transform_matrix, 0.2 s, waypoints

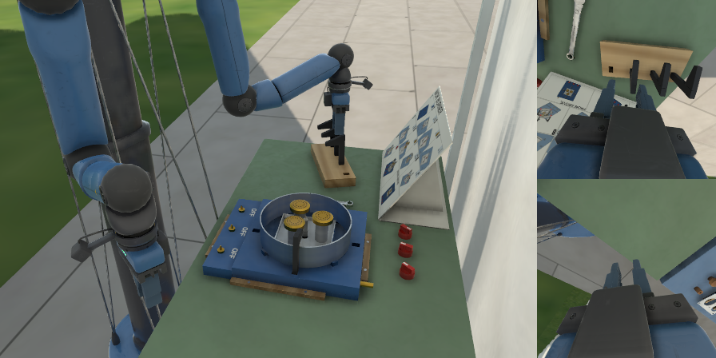R 328 -322 182, 0 0 -100, 94 -35 1, 24. L 297 507 175, 3 1 -100, -56 83 -1, 40. Base. Camera 832 -678 768, -48 71 -52, 83 55 -1
right matrix: 0.347 0.938 0.005 0.328 0.938 -0.347 -0.002 -0.322 0.000 0.005 -1.000 0.182; gripper: 0.024
left matrix: -0.831 -0.556 0.032 0.297 -0.556 0.831 0.014 0.507 -0.035 -0.006 -0.999 0.175; gripper: 0.040
base: 0.000 0.000 0.000

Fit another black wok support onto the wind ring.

right matrix: 0.346 0.938 0.003 0.328 0.938 -0.346 0.008 -0.322 0.008 0.000 -1.000 0.182
left matrix: -0.772 -0.635 0.035 0.296 -0.635 0.772 0.029 0.537 -0.046 0.000 -0.999 0.167
base: 0.000 0.000 -0.001
